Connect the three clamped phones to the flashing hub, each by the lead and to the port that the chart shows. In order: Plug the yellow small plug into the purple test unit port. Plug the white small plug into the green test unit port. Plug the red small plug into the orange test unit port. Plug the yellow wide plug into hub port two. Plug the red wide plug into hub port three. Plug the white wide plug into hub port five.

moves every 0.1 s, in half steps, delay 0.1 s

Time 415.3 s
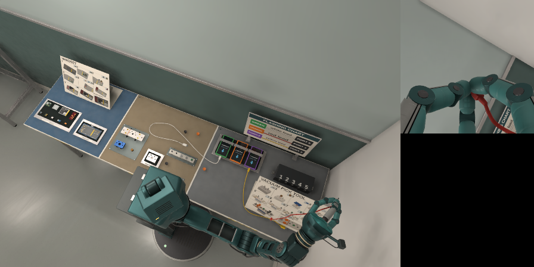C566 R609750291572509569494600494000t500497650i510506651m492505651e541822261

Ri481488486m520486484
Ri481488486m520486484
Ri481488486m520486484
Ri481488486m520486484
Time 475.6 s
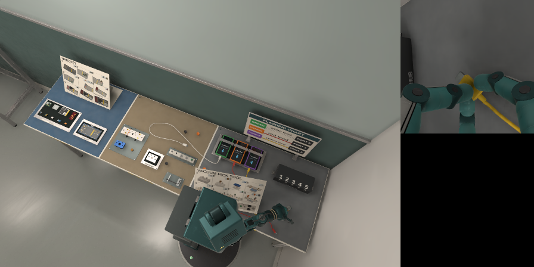C566 R619953317557577527431563466005t500499645i515509652m488507652e515899273

R494496581507432493500m521489486
R495500579509436494500i478488486m521489486
R498500574511442493500i477488486m521489486
R504502557509458496500t500499501i477488487m521489486
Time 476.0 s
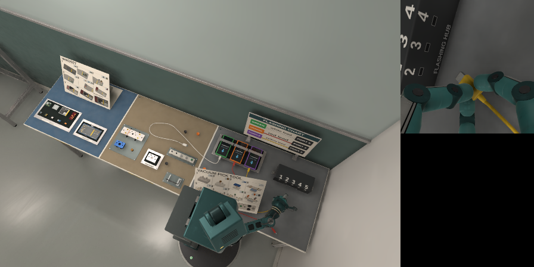C566 R617951335543573554457569441005t500499645i515509652m488507652e526898277

R508502536506476499500i477489487m521489486
R506504520502486501500i477489486m521489485
R504502512i477489486m521490486
R505500508500496500500i477489486m521490486
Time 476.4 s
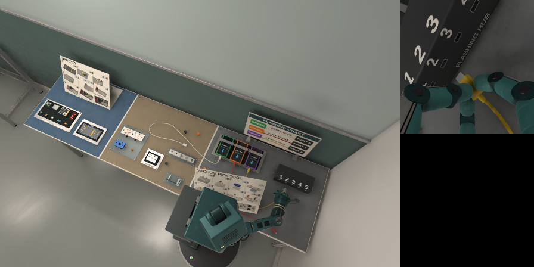C566 R618952344531569565472572437005t500498645i515509652m488507652e538896280

R501502506i477489486m522490486
Ri477489486m522490486
R502500501i477489486m522490486
Ri477489486m522490486
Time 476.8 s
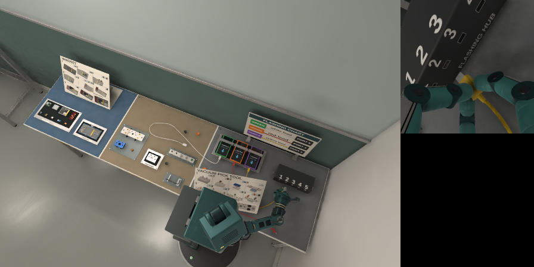C566 R619952346530569566473572436005t500498645i515509652m488507652e540895280

Ri477489485m522490485
Ri476489485m522490485
R503500511i476489486m522490486
R506500525t500498500i477490486m521491486
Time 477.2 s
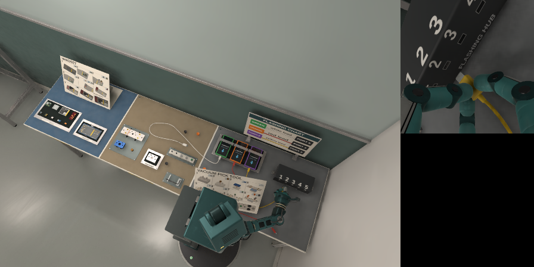C566 R619952346530569566473572436005t500498645i515509652m488507651e540895280

R507498526t500497502i479492488m519492488
R503498518t500497502i479492488m519492488
R502498508i479492488m519493488
Ri479492488m520492488
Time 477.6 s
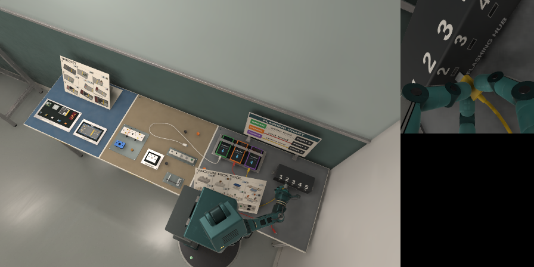C566 R620952350530569566473572436007t500496647i515509652m488507652e542895282

Rt500501499i479492488m520492488
Ri480492488m519492488
Ri480492488m519492488
Ri479492488m519492488
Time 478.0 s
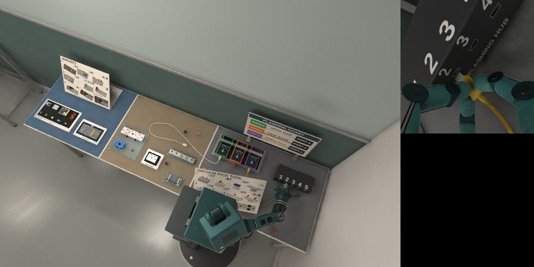C566 R620951350530569566473572436007t500496647i515509651m488507651e542895283

R501502503i479492488m519492488
R502502504i479492489m519492489
R502500504i479492489m519492489
R502498504i479492489m519492489
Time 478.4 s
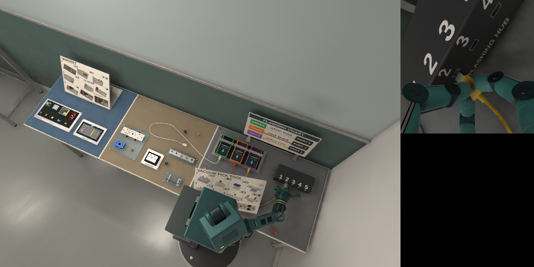C566 R620952351530569566473572436007t500496646i515509651m488507651e543894283

R502498504i479492488m519492488
R501498506i479492488m519492488
R501498506t500501499i482489489m517490489
R502496504
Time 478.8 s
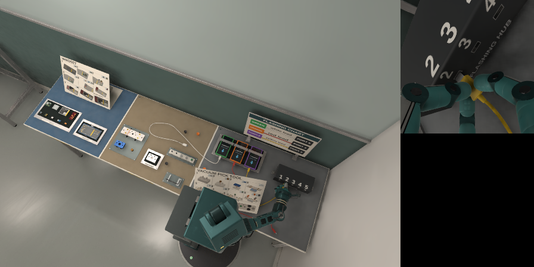C566 R621952352530569566473572436007t500496646i515509651m488507651e543894283

R502496504t500502499i480488488m519489488
R504494505t500503499i478488487m520488487
R503492507
hold
